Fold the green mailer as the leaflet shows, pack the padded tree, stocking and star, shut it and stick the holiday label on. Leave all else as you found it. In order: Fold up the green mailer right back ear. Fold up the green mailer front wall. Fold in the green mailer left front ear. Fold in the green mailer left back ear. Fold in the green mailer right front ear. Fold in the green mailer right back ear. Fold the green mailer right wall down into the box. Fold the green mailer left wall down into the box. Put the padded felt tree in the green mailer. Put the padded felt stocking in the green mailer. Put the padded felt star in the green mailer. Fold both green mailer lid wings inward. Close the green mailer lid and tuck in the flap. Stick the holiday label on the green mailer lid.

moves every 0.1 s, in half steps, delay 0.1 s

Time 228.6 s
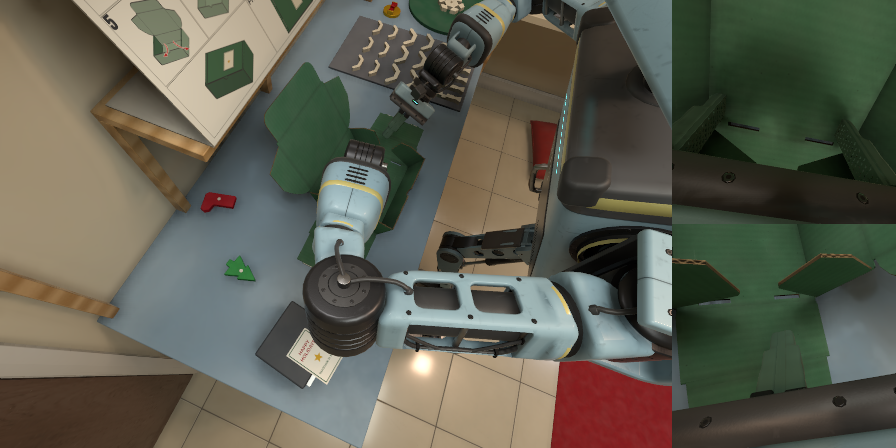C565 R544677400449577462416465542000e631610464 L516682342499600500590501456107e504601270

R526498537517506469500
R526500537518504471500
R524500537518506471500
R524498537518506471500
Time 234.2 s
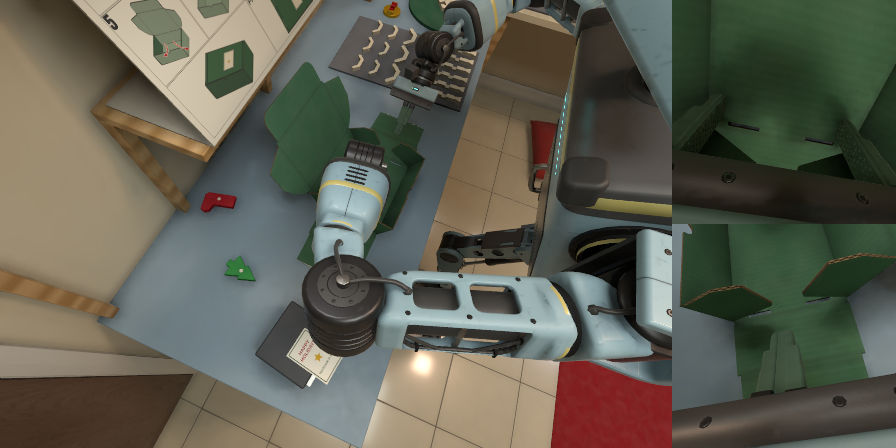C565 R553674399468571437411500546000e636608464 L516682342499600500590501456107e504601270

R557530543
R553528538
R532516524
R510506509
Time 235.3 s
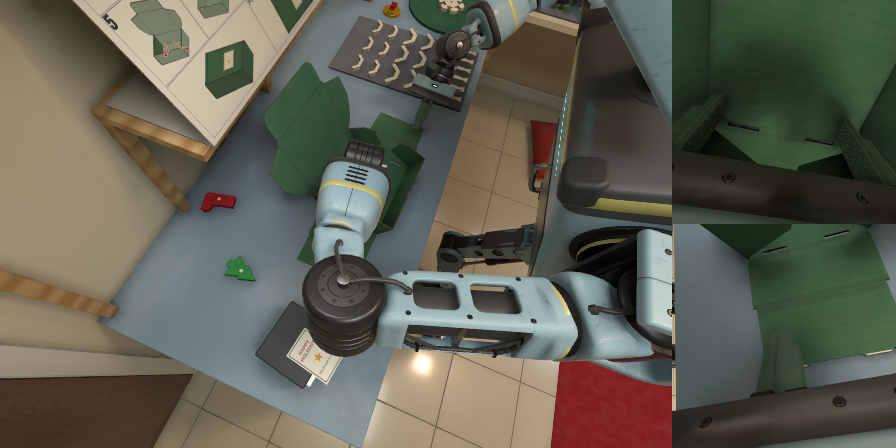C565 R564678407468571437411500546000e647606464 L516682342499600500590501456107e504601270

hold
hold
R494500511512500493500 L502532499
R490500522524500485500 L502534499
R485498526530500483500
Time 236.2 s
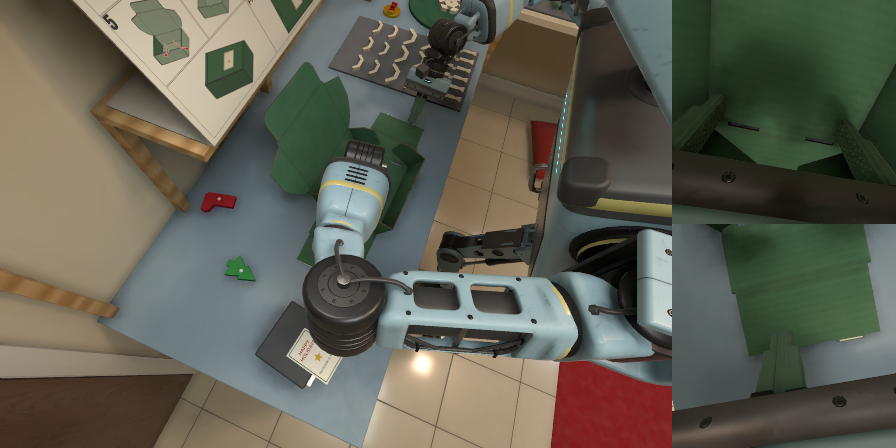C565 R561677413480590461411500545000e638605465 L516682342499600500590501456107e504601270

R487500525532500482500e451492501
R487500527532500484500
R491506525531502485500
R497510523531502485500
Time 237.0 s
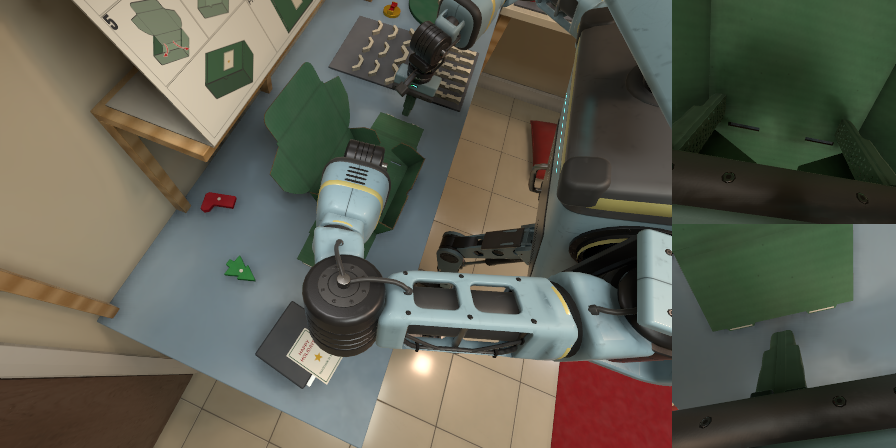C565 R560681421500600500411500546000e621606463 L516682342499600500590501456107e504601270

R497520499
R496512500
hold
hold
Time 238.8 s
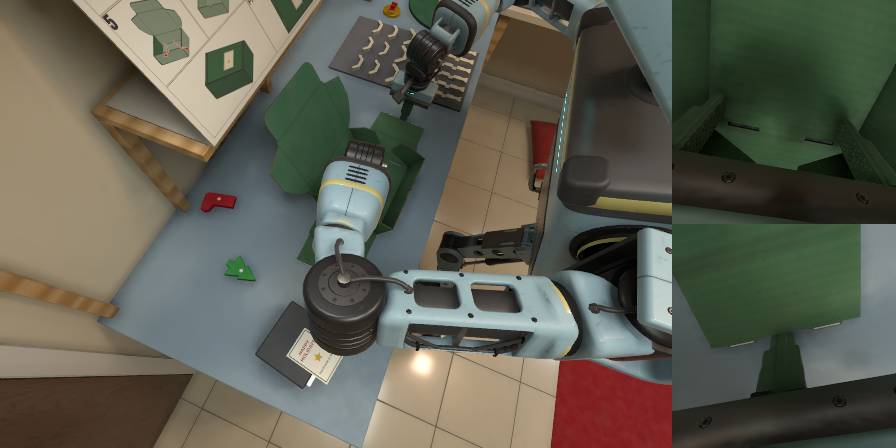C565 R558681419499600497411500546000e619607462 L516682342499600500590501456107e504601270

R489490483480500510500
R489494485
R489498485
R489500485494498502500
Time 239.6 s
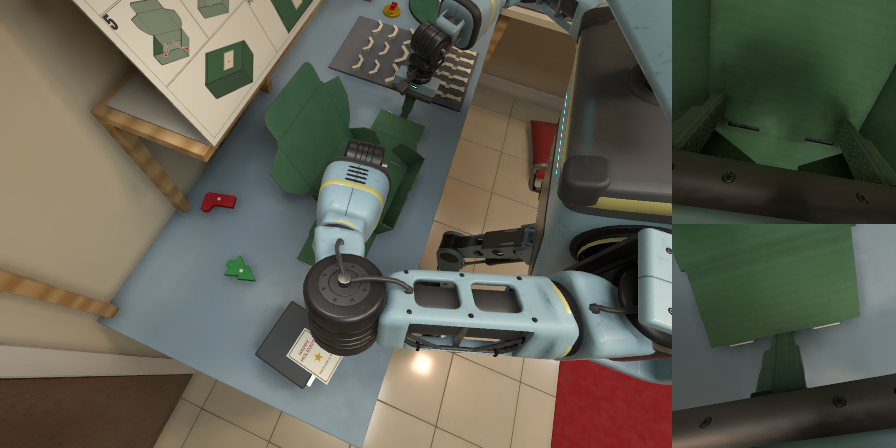C565 R558680418492599485411500546000e625606464 L516682342499600500590501456107e504601270

R488500481464498517500
R487500479464498517500
R490500482465500519500
R491500484465500519500
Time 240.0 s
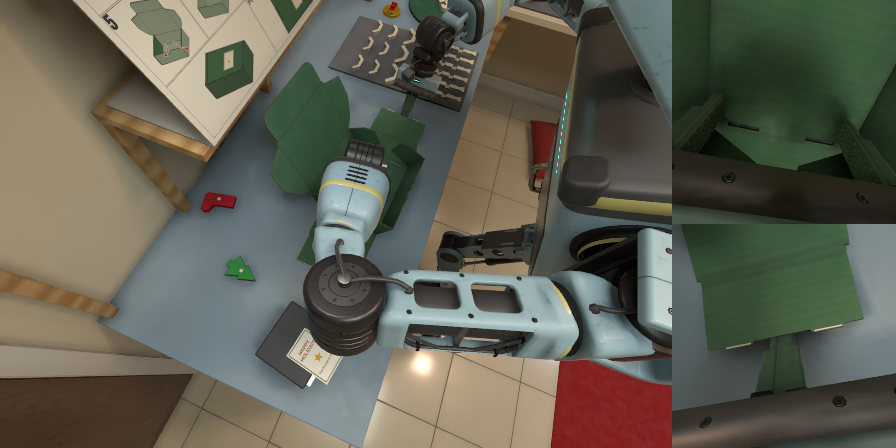C565 R557679416482592464411500545000e634606464 L516682342499600500590501456107e504601270

R493500488466500517500
R492498492466498517500
R494500496466500517500 L501534497
R495500498469500515500
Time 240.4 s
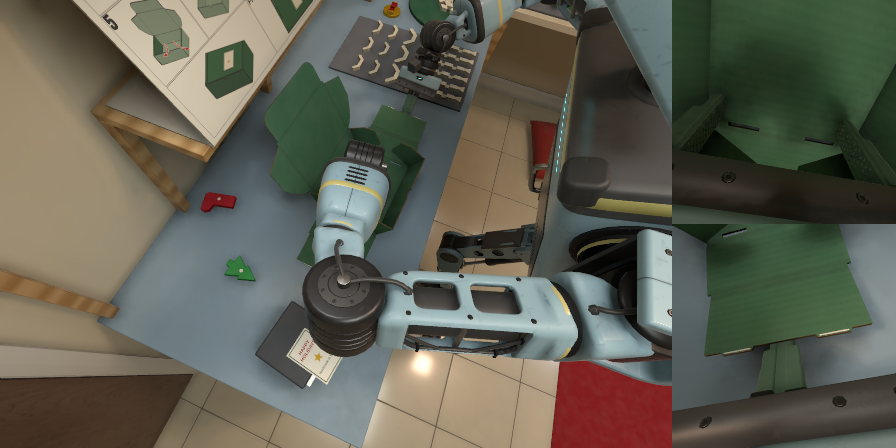C565 R556679414471577443411500545000e640608464 L516682342499600500590501456107e504601270

R496500500482500510500
hold
hold
hold
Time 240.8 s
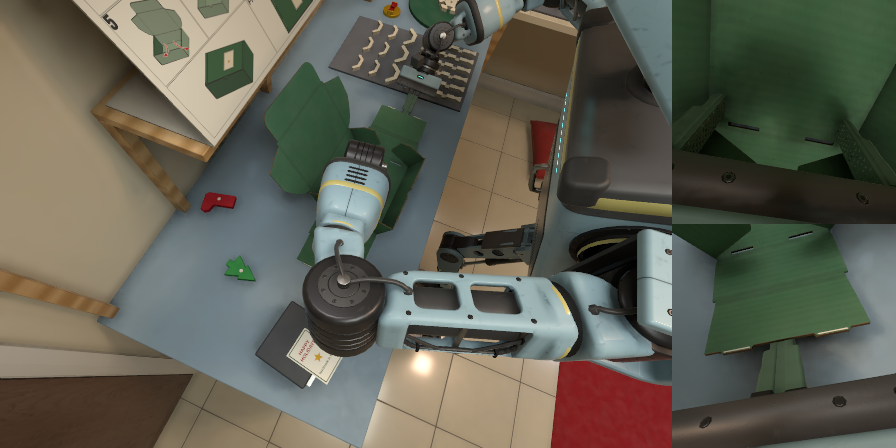C565 R556679414468571437411500545000e642609464 L516682342499600500590501456107e504601270

R484484477
R471468451
R464462435e462496503
R462468431e455498502
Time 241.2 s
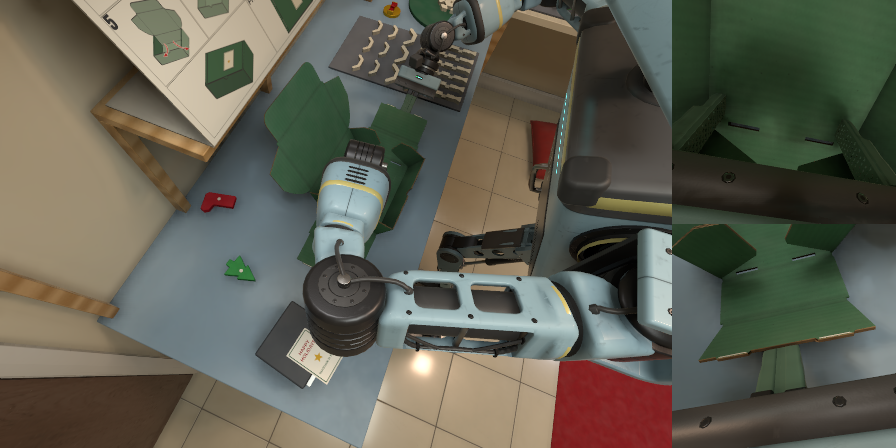C565 R551672404468571437411500545000e638608464 L516682342499600500590501456107e504601270

R458478426e445506497
R464486435e446508495
R479496459
R493514483
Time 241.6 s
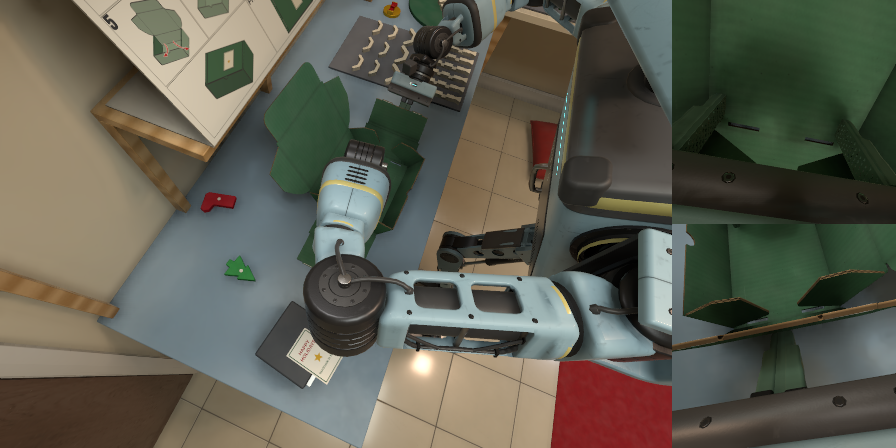C565 R546667394467570437411499545000e628609464 L516682342499600500590501456107e504601270

R518530512499500498500
R542542532
R560546535
R563538536
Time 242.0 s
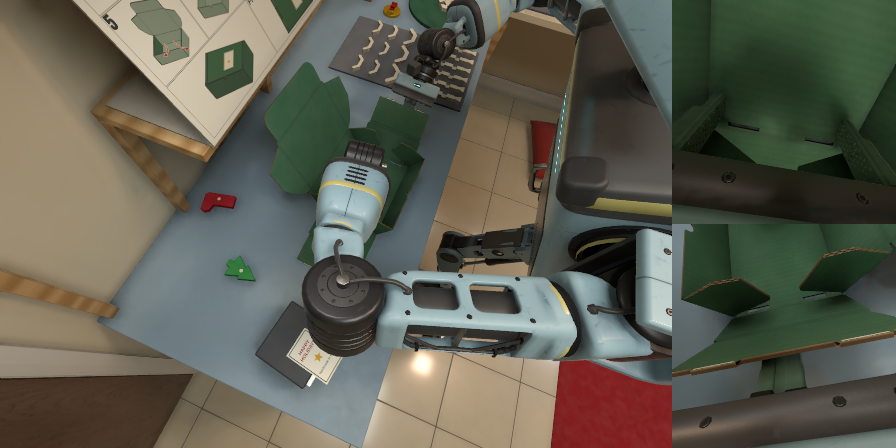C565 R555674400467570437411500545000e636609464 L516682342499600500590501456107e504601270

R558530545
R555528542
R532518525
hold
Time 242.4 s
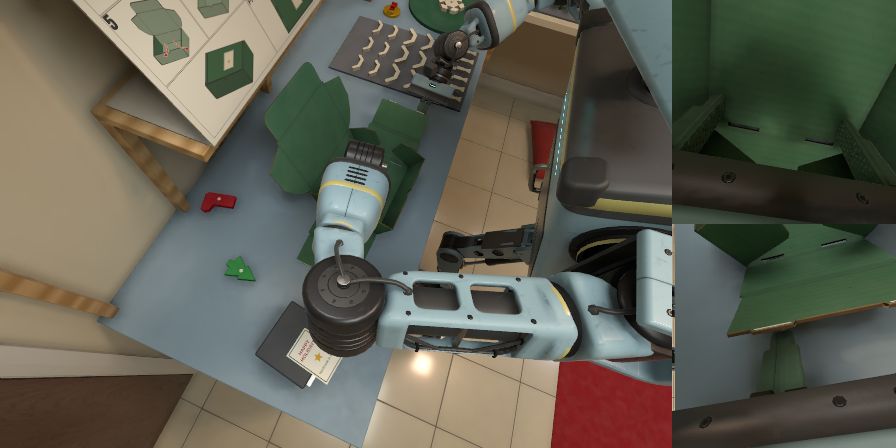C565 R564678406467570437411499545000e647607464 L516682342499600500590501456107e504601270

hold
R496502502515470526500 L501504497
R497502503529438553500 L501476497
R499502503533426564500 L500450500e498466494
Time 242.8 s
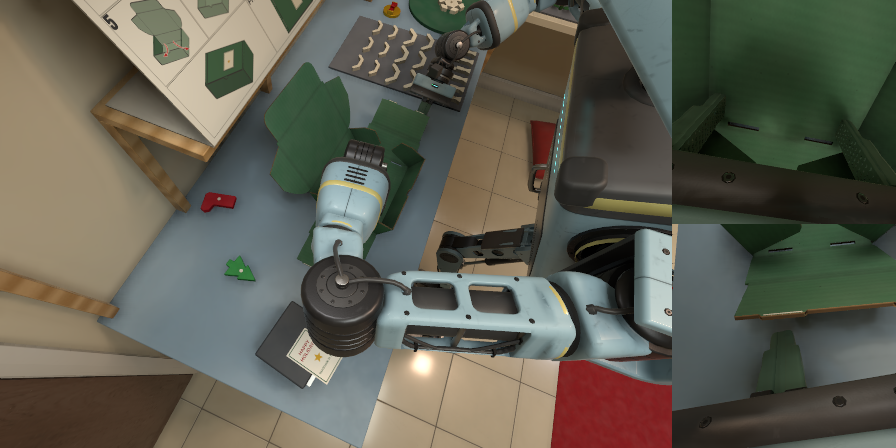C565 R564678407468571437405472516000e648607464 L516678342500600500590500456108e504600269

R502500499532426567500 L498436501500500500500
R504502498534426566500 L498438501
R500502500534426566500e498498501 L498440501
R500502500534426566500 L496442495500500500500
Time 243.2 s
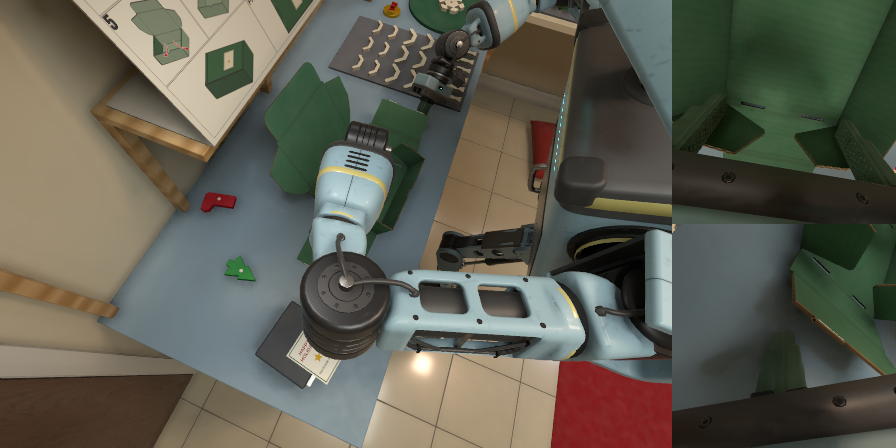C565 R564678407468571437437434458000e648607463 L516664342500600500590500456108e504592268

R500502500530430561500 L491446489501500502500
R502502499521456539500 L485470476
R500502500508484514500 L484498468
L487518475
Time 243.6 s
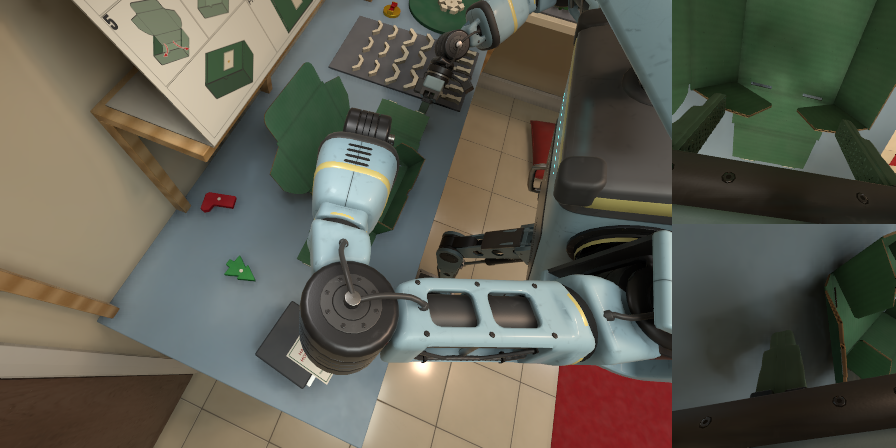C565 R564678407468571437468429437000e648608463 L513659336499600501590501456108e504589262

L494526492
R500502500 L500526500
L503520501
L502514499
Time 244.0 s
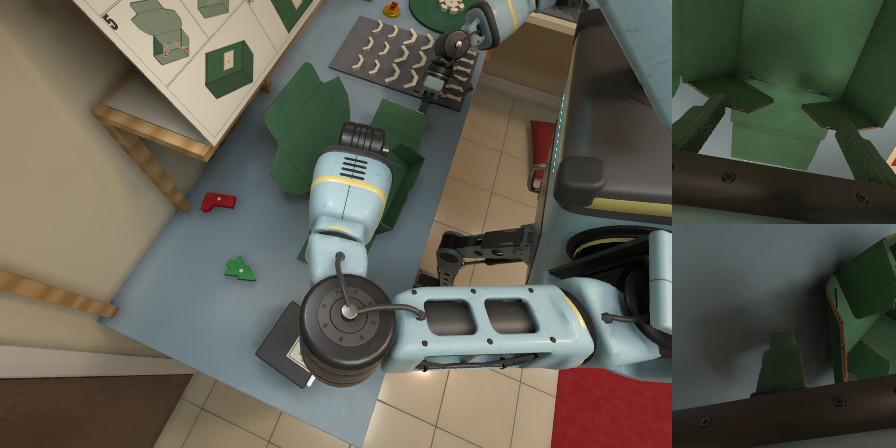C565 R564678407468571437468429437000e648608463 L513663336498600501590502456108e504591261

hold
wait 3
R502500499
hold
hold
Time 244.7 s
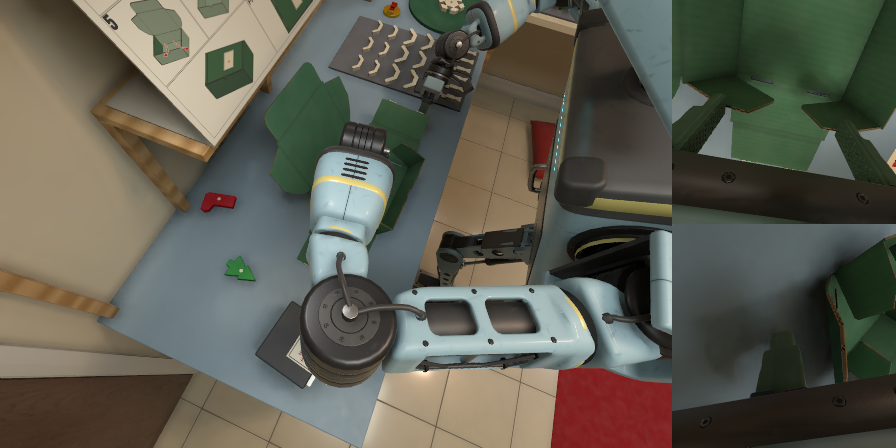C565 R564678407468571437468429437000e648608463 L513663336498600501590502456107e504591261

hold
L505522502499500498460
L509528507499500498460
L513534510498500496460
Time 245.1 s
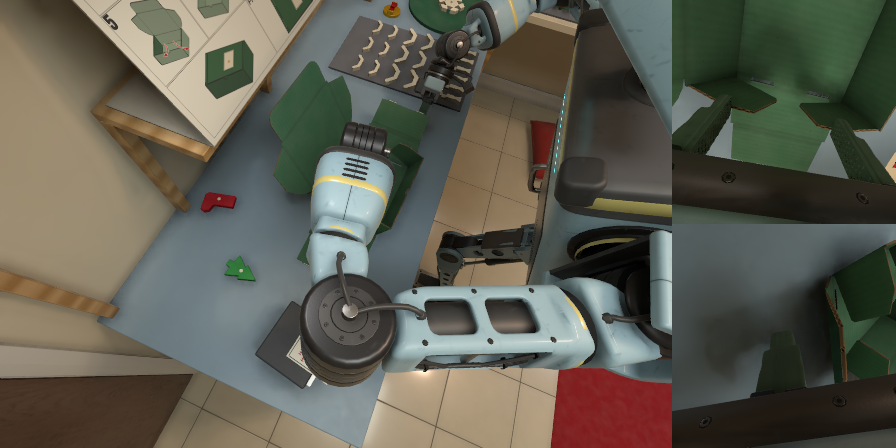C565 R565678407468571437468429437000e648608463 L513663337497600502590503456083e504591262

L513536514498500494471e499512524
L510534513e500512526
L506530510497500497500
hold
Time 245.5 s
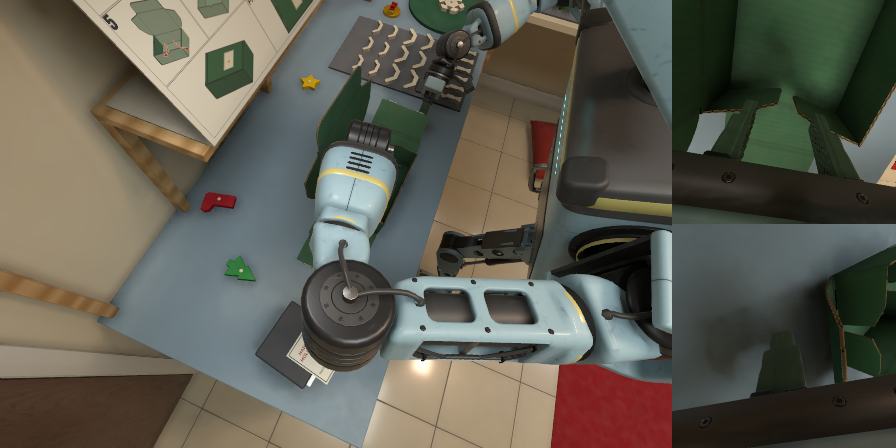C565 R565678407468571437468429437000e648607463 L516666340499600501590502456052e504592266

hold
hold
hold
R488486481500500500540 L496522495
R479472461500500500540
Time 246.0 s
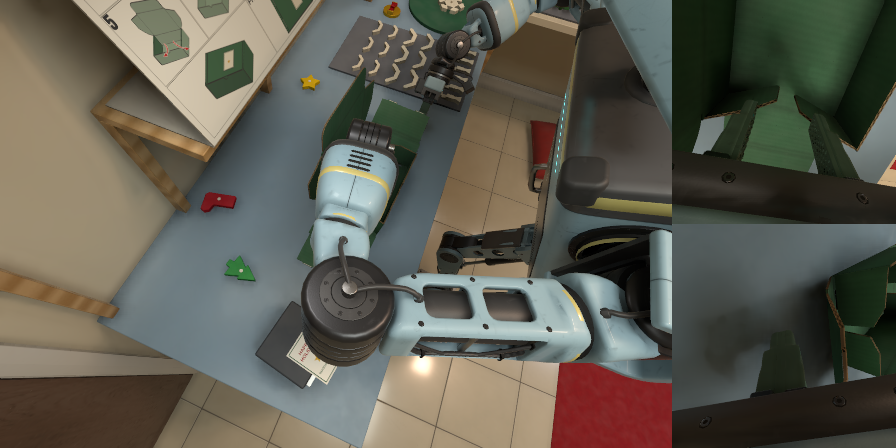C565 R564677405468571437468429437003e647608463 L516666340499600501590501456052e504592266

R475464452500500500540
R478464453499500498531
R478452447497500493500
R477442440492500486500
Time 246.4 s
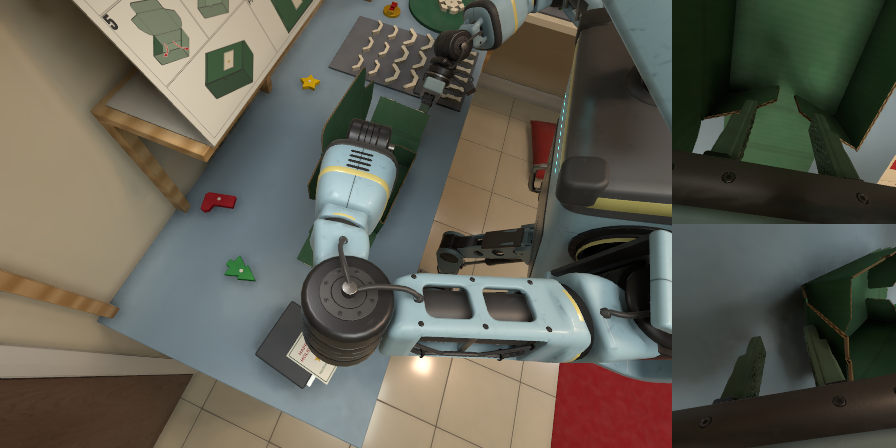C565 R560670396469571437467429437048e641609464 L516666341499600501590501456052e504592266

R473444442490500482500e440498501
R469458448490500482500
R468480450490500482500
R470504454490500482500
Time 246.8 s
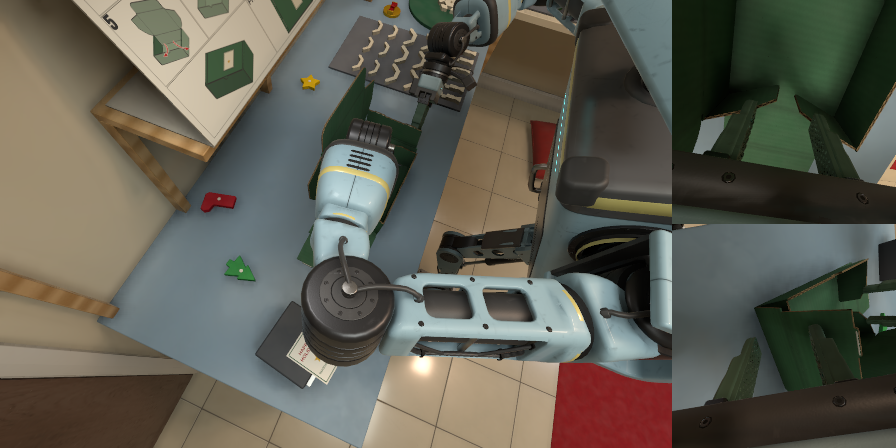C565 R554659383478570432457430442048e628610463 L516666341499600501590501456052e504592266

R477530466490500482500
R484546478492498482500
R492542490507494480500
R494528496519490479500
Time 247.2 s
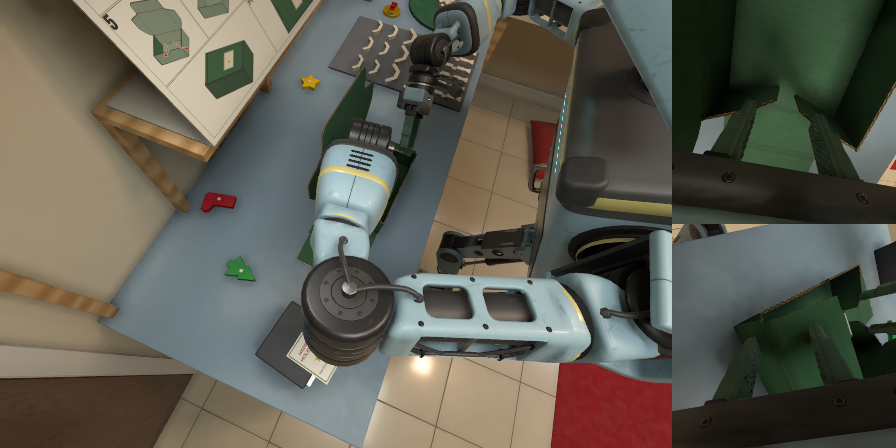C565 R551665377488569428450433445049e617615460 L516666341499600501590501456052e504592266

R497520497527488478500
R497518497528488479500
R498518496528488479500
R498516496527488478500e433482474
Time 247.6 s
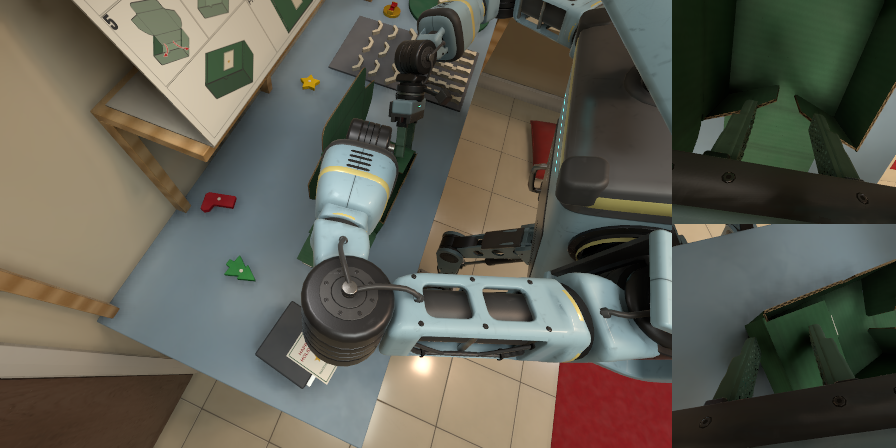C565 R550669376505581442447453430048e604613457 L516666341499600501590501456052e504592266

R497516497527486476500
R499516498527486476500
R499518498525486477500
R499518498524486475500
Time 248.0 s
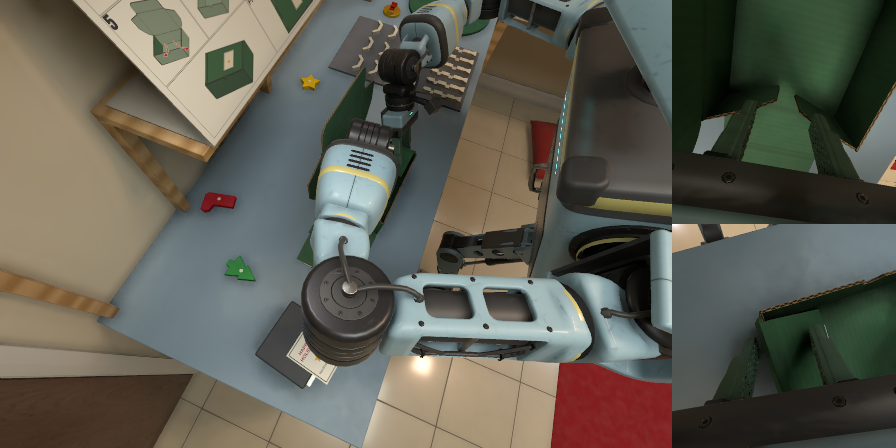C565 R551672376526588462449479417048e590610449 L516666341499600501590502456052e504592266

R499518498524486475500
R501516497523488477500
R502512499515492485500
L498522494497500497500
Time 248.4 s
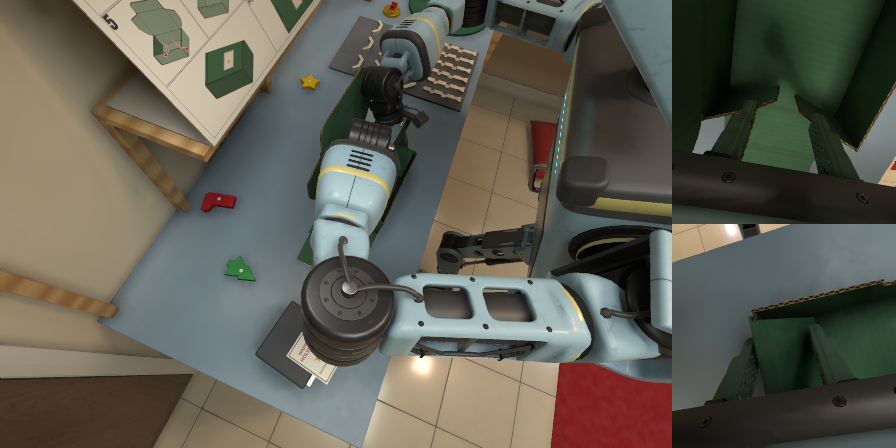C565 R551674375543588478455500411048e579610441 L516666341499600502590502456052e504592266

hold
hold
R505514517500500500460
R512522530
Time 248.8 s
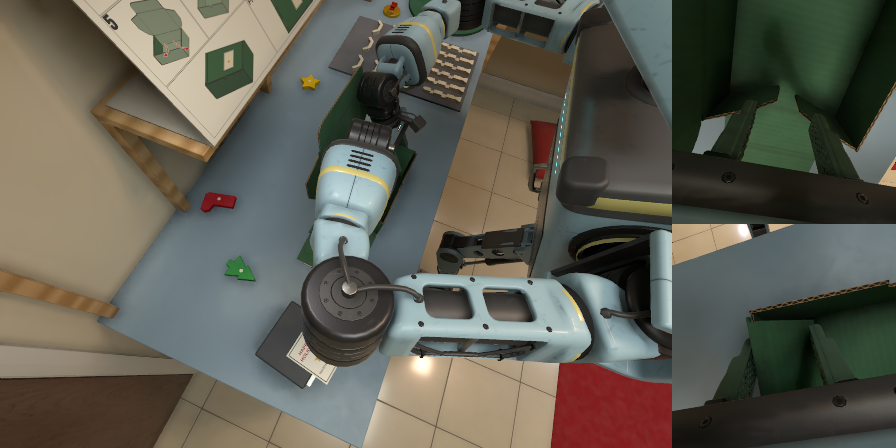C565 R551675376543588478455500411041e580610441 L516666341499600502590502456052e504592266

R510518524
R504508514
R505504511
R503500507
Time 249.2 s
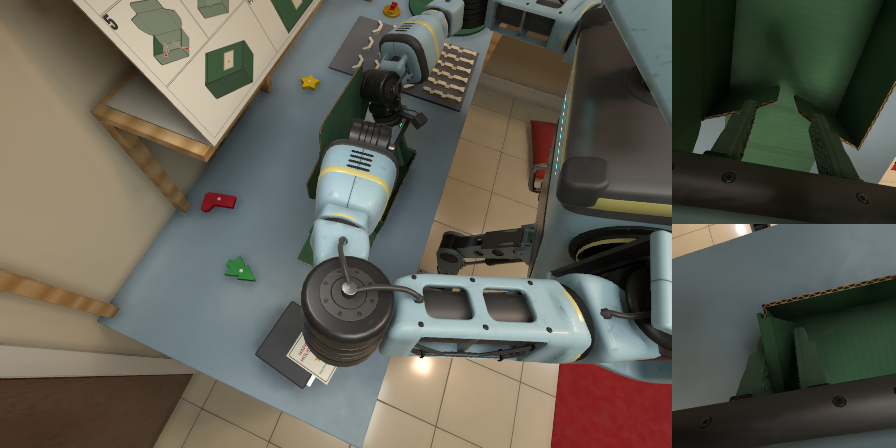C565 R553676379542588476455497411014e583610444 L516666341499600502589502455052e504592266

R502500504
hold
hold
R500514500
